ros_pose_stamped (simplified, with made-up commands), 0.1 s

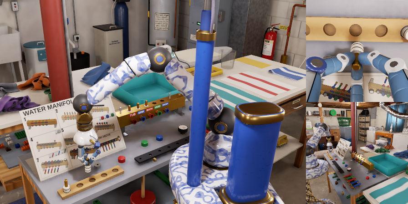R 180 514 98, 0 0 -100, 8 100 0, 6, tips 0 -12 146, 9 5 146, -10 6 146. Base. Camera -935 529 856, 88 -22 -41, -24 -97 2
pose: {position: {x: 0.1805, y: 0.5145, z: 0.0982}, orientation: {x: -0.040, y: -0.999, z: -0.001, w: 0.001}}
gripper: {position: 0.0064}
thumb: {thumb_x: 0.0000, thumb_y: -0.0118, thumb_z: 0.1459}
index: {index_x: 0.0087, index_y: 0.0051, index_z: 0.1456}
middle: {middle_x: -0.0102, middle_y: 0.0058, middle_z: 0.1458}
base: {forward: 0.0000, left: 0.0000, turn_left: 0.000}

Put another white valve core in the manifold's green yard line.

pose: {position: {x: 0.2268, y: 0.4692, z: 0.1149}, orientation: {x: -0.040, y: -0.999, z: 0.002, w: 0.001}}
gripper: {position: 0.0000}
thumb: {thumb_x: 0.0000, thumb_y: -0.0007, thumb_z: 0.1402}
index: {index_x: -0.0062, index_y: -0.0033, index_z: 0.1364}
middle: {middle_x: 0.0049, middle_y: -0.0027, middle_z: 0.1363}
base: {forward: 0.0001, left: 0.0000, turn_left: 0.000}
